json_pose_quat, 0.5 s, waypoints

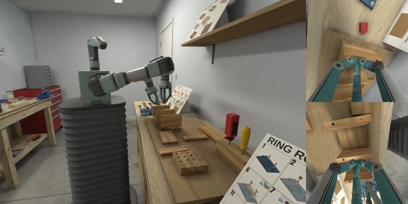R 501 -87 223, -1 -1 -100, -69 73 0, 0, tips 0 -9 147, 7 3 147, -6 2 147. L 492 71 171, 31 -4 -95, 71 67 20, 0, tips 0 8 147, 6 -3 148, -6 -3 147. Base. Camera 32 -1079 462, 34 91 -22, 94 -35 -1
{"right": {"position": [0.501, -0.087, 0.223], "rotation": [0.005, 0.369, -0.929, 0.002], "gripper": 0.000, "thumb": [0.000, -0.009, 0.147], "index": [0.007, 0.003, 0.147], "middle": [-0.006, 0.002, 0.147]}, "left": {"position": [0.492, 0.071, 0.171], "rotation": [0.154, 0.402, 0.901, 0.045], "gripper": 0.000, "thumb": [0.000, 0.008, 0.147], "index": [0.006, -0.003, 0.148], "middle": [-0.006, -0.003, 0.147]}, "base": [0.000, 0.000, 0.000]}

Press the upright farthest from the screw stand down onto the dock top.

{"right": {"position": [0.579, 0.047, 0.176], "rotation": [0.001, 0.361, -0.932, 0.003], "thumb": [0.000, -0.005, 0.145], "index": [0.003, 0.000, 0.144], "middle": [-0.002, -0.001, 0.144]}, "left": {"position": [0.492, 0.071, 0.170], "rotation": [0.154, 0.402, 0.901, 0.046], "thumb": [0.000, 0.003, 0.144], "index": [0.000, 0.001, 0.144], "middle": [0.001, 0.000, 0.143]}}
